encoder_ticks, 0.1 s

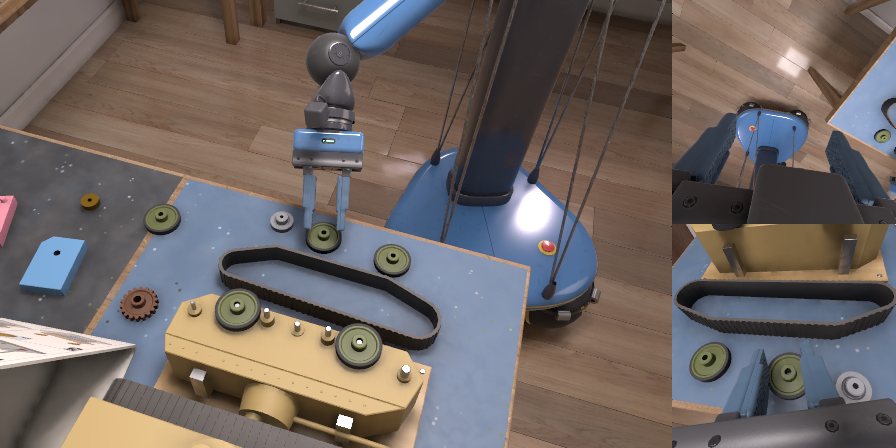R joints 50 -5 80 54 -46 105, 451 -458 41, 80 -6 -60, -7 -100 0, 33. L joints -21 48 67 0 -115 21, 638 0 325, 0 0 -100, 0 -100 0, 94. Torso joints 817. Base. Camera 950 -485 684, -61 5 -79, 4 100 4
2617,1989,2953,2658,1528,3243,33,1807,2596,2811,2048,737,2289,94,817,0,0,2048

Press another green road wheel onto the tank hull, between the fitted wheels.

2616,1998,2922,2676,1542,3219,30,1807,2596,2811,2048,737,2288,94,817,0,0,2048
